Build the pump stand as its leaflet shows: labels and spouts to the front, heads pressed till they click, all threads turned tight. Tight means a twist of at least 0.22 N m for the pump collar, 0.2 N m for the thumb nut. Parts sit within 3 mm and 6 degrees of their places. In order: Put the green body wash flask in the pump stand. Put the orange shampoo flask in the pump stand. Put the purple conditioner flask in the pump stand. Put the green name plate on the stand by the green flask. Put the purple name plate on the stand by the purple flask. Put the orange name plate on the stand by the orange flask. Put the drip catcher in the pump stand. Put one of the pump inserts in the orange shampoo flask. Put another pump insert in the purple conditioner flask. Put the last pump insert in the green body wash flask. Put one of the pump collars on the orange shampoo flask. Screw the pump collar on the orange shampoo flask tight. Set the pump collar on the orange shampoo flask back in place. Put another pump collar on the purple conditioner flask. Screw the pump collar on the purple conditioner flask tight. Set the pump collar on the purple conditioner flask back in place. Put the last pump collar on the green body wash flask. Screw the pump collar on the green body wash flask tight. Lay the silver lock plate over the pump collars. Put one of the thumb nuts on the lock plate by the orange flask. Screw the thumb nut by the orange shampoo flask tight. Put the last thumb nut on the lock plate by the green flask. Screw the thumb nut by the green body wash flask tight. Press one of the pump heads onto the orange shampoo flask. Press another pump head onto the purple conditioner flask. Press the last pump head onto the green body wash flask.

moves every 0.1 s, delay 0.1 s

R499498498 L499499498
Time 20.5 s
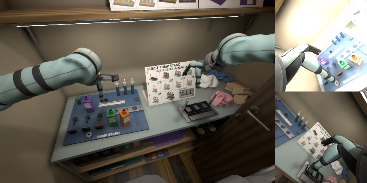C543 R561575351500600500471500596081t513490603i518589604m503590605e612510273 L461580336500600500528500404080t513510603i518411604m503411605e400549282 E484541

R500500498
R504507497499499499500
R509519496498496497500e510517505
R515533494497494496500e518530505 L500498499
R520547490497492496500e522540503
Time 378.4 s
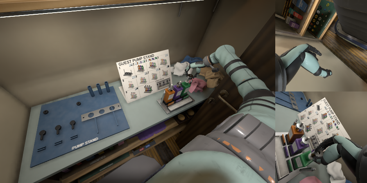C548 R586613388500600500417500555027t514519604i520558606m506557605e607574306 L427718190505585447541450424039t513496604i512425605m506464562e464614159 E469546

R499501501500484500500t500517496i499490497
R498502502500480500500
R498503502499479500500
R498503501499480499500
R498504501500482499500
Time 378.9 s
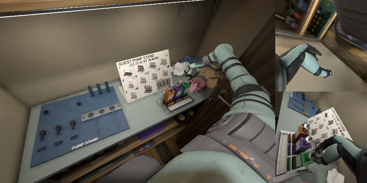C548 R586615389499600500403499526027t513518605i520558605m506557605e598573316 L427718190505585447541450424039t513496604i512425605m506464562e464614159 E469546

R498507500500489499500
R499509499
R500510498
R500510498
R500510499
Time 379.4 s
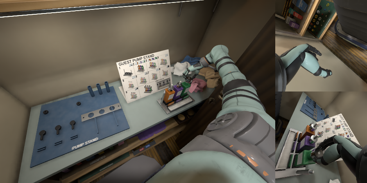C548 R586620389500600499401500513027t513518605i520558605m506557605e594575319 L427718190505585447541450424039t513496604i512425605m506464562e464614158 E469546

R499509499
R499505500
hold
hold
R499501500500500500500
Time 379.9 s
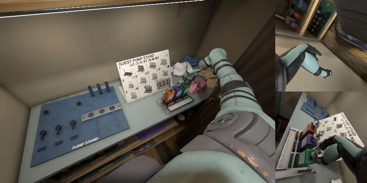C548 R587623389500600500401500513027t513518605i520557605m506557605e594576320 L427718190505585447541450424039t513496604i512425605m506464562e465614159 E469546

hold
hold
hold
hold
R499498500500517500500
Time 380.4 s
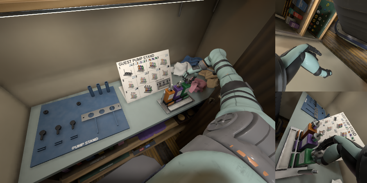C548 R586624389500600500401500513027t512518605i520557605m506557605e594576319 L427718190505585447541450424039t513496604i512425605m506464562e464614158 E469546

R499499500500536500500
R500499498500546500500
R501499498501550500500e530504459
R500499498501552500500t504518496
R499499499501552500500e520489475
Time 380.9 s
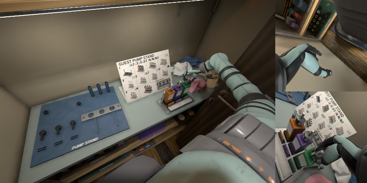C548 R587624389501600499435501576027t511518605i520557605m506558606e609578300 L427718190505585447541450424039t513496604i512425605m506464562e464614159 E469546

R498499500501551500500
R498500500501551500500
R498500500501552500500
R499499500501553500500
R499499500500553500500e482515520
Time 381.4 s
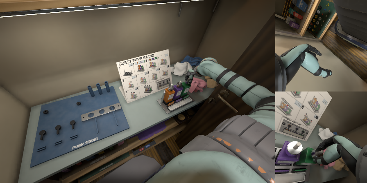C548 R587624389500600499526501597027t512518605i520558605m506558606e610575300 L427717190505585447541450424039t513496604i512425605m506464562e464614159 E469546

R499499500500552499500
R499499500500552498500
R498499499500552499500
R498499499500547499500
R498499500499539498500
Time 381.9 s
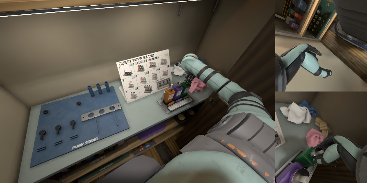C548 R587624389499600500594501533027t513518605i520558605m506558606e595584314 L427717190505585447541450424039t513496604i512425605m506464562e465614158 E469546

R498498500499523498500
R499498499500508499500
hold
Rt504518495
hold
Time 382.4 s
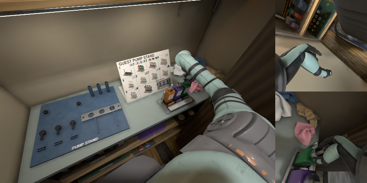C548 R587624389500600500600500505027t513518605i520558605m506557606e589585318 L427717190505585447541450424039t513496604i512425605m506464562e465614158 E469546

hold
Rt501509498i499495499m499496499
R499498500500499500500t499500500i500499500m500499500
R499498499500496500500t499499500i500501500m500501500
R499499499500491500500t499499500i500501500m500502500
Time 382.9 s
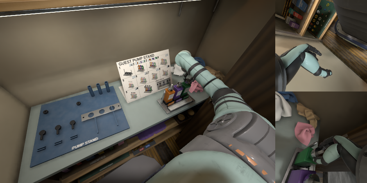C548 R587624389500600500600500507029t514517605i520559606m506558606e590585317 L427717190505585447541450424039t513496604i512425605m506464562e465614158 E469546

R499499499500478500500t499499500i500502500m500503500
R499498499500465500500t500498500i500503500m500503500
R499497499500456500500t500493500i500507500m500508500
R499498499500450501500t500495500
R499498499500447501500t500497500
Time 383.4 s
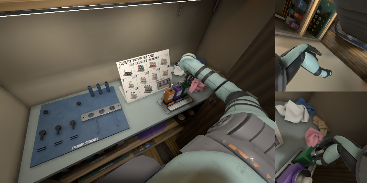C548 R587624389500600499580500560040t513512605i520564606m506565606e604580306 L427717190505585447541450424039t513496604i512425605m506464562e465614158 E469546

R499497500501447501500
R499497500501447501500t500501500
R499497500501448501500
R499498500500448501500
R500498501500448501500e497506501
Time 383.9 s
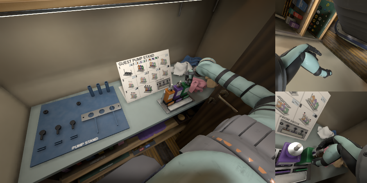C548 R586624388501600499493501600043t513511605i520567606m506568606e613572297 L427717190505585447541450424039t513496604i512425605m506464562e464614159 E469546

R500498501501448501500
R499498501501448501500
R499498501500448501500
R498498501500449501500
R498497500500453500500
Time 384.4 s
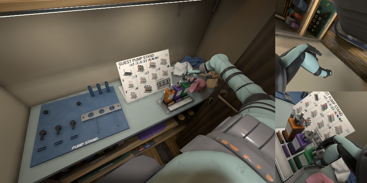C548 R587624389500600500413500550043t513512605i520567606m506568606e602577310 L427717190505585447541450424039t513496604i512425605m506464562e464614159 E469546

R498497500500460499500
R498498499499476499500
R499498499499492499500
hold
hold
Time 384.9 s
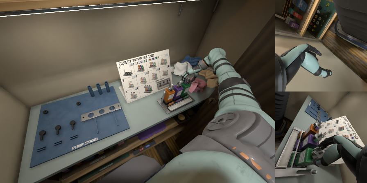C548 R587623389500600500400500504043t513512605i520567606m506568606e591574322 L427717190505585447541450424039t513496604i512425605m506464562e465614158 E469546

hold
hold
Rt500505500i500495500m499494500
R498498499500501500500
R499498499500502500500t499505500i500494500m500494500
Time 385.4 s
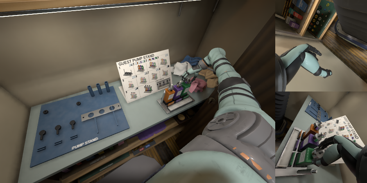C548 R587623389500600500400500504038t513514605i520564606m505565606e592574321 L427717190505585447541450424039t513496604i512425605m506464562e464614158 E469546

Rt499505500i500494500m500494500
R499498499500501500500t500505500i500494500m500494500
R499499499500502500500t500502500i500494500m500498500
R499499499500505500500t500504499i500498499m500497498
R499499499500510500500t501511497i499496498m500494497
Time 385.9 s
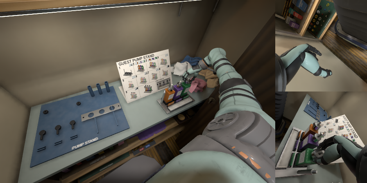C548 R587623389500600500400500508029t512517605i520557606m505559606e593575320 L427717190505585447541450424039t513496604i512425605m506464562e464614158 E469546

R500499499500523500500t502518496i499494498m500492497
R500499499500536500500t502518495i499493498m500492497
R500498499500544500500m499491497
R500498499501549500500
R499499499501551500500t502516496e525489468
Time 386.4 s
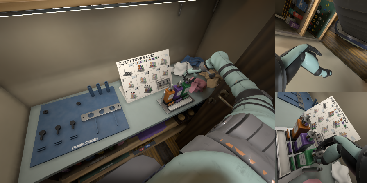C548 R587623389501600499422502563026t512519604i520557605m505559605e608575303 L427717190505585447541450424039t513496604i512425605m506464562e464614158 E469546

R498499499501552500500
R498499500501552500500e512480489
R497499500501551501500
R498499500501551500500
R499499500500552499500
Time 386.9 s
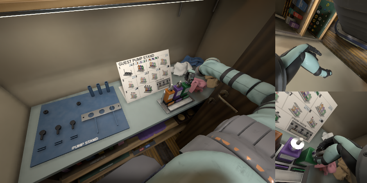C548 R586624389499600499508501600026t512519604i520557605m505559605e613569299 L427717190505585447541450424039t513496604i512425605m506464562e464614159 E469546

R499499500500553499500
R499499501500552499500
R499499501500552499500
R499499500500551499500
R499498500499546499500
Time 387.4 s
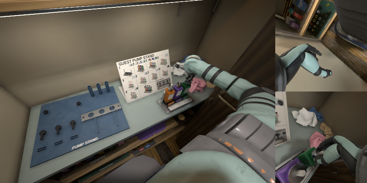C548 R587624389499600500587501549026t512519604i520557605m505559605e600577312 L427717190505585447541450424039t513496604i512425605m506464562e464614159 E469546

R498498500499539499500
R498498500499523498500
hold
R499498498500502499500
hold
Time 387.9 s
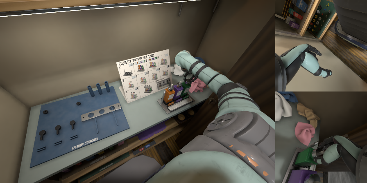C548 R587624389500600500600500505026t512519604i520557605m505559605e592579319 L427717190505585447541450424039t513496604i512425605m506464562e465614158 E469546

R500498499500500500500
hold
hold
Rt502512497i499494499m500493498
R499498499500498500500t501504500i500498500m500498500
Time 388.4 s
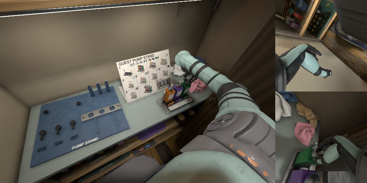C548 R587624389500600500600500505027t512519604i520557605m505559605e592579319 L427717190505585447541450424039t513496604i512425605m506464562e464614158 E469546

R499498499500496500500t500499500i500501500m500501500
R499499499500491500500t500499500i500501500m500501500
R499499499500478500500t500499500i500502500m500502500
R500498499500465500500t500498500i500502500m500502500
R500498499500455500500t499495500i500506500m500505500
